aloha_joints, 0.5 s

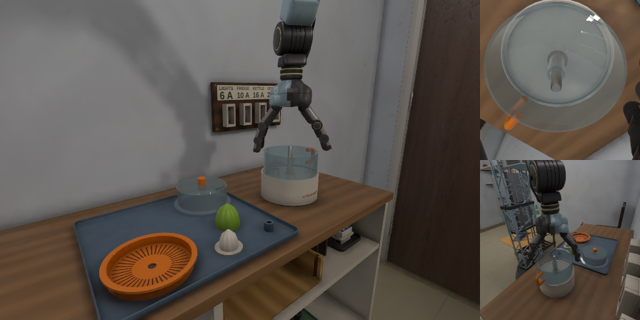R joints 45 75 7 76 -15 30 -65, 633 -484 959, -1 1 -100, 82 58 -1, 152, tips 0 -102 171, 30 88 178, 0 92 176, -30 87 179. Torso joints 892. Camera 192 85 1100, 73 -63 -25, -66 -75 -1
[0.782, 1.316, 0.128, 1.326, -0.254, 0.531, -1.142, 1.00, 0.000, -0.102, 0.171, 0.030, 0.088, 0.178, 0.000, 0.092, 0.176, -0.030, 0.087, 0.179, 0.892]

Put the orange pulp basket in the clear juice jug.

[0.669, 1.221, 0.095, 1.562, -0.242, 0.390, -1.025, 1.00, 0.000, -0.103, 0.169, 0.030, 0.100, 0.172, 0.000, 0.100, 0.172, -0.030, 0.100, 0.173, 0.892]
